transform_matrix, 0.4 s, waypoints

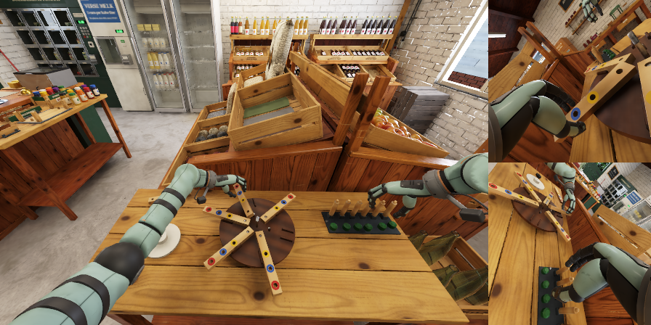R 449 -378 1012, 0 0 -100, 64 77 0, 42, tips 13 12 105, 17 67 106, 4 67 105. L 612 27 899, 9 -44 -89, -33 83 -45, 31, tips 13 -17 104, 18 -61 105, 3 -61 105. Base. Head 1 32. Camera 134 -1 1412, 79 1 -61, 1 -100 0
right matrix: -0.767 0.641 0.001 0.449 0.641 0.767 -0.001 -0.378 -0.001 0.000 -1.000 1.012; gripper: 0.042; thumb: 0.013 0.012 0.105; index: 0.017 0.067 0.106; middle: 0.004 0.067 0.105
left matrix: -0.940 -0.329 0.095 0.612 -0.336 0.831 -0.444 0.027 0.067 -0.449 -0.891 0.899; gripper: 0.031; thumb: 0.013 -0.017 0.104; index: 0.018 -0.061 0.105; middle: 0.003 -0.061 0.105
base: 0.000 0.000 0.000
head: 0.013 0.558

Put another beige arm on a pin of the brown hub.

right middle: 0.004 0.066 0.105
left matrix: -0.940 -0.329 0.096 0.613 -0.336 0.831 -0.443 0.023 0.066 -0.448 -0.892 0.893; gripper: 0.007; thumb: 0.013 -0.024 0.105; index: 0.018 -0.052 0.105; middle: 0.003 -0.052 0.105
